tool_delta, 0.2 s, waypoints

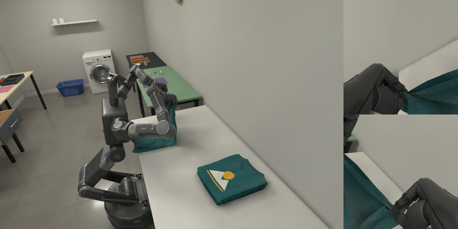R -43 688 1319, 20 97 12, 83 -23 51, 0, tips 14 33 124, 24 45 124, 5 47 126, -13 47 122, -28 49 109. L -105 686 1520, 20 97 11, -86 23 -46, 0, tips 14 -37 124, 21 -50 126, 4 -48 125, -13 -47 122, -28 -49 110. Base. Camera 1817, -4 50 87, 100 7 0

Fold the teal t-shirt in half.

R502496492499500500500t503518494i496492496m500494497r500500500l501500500 L499505492501499498500t503481493i499512495m501506497r500500500l500499500 B500500500
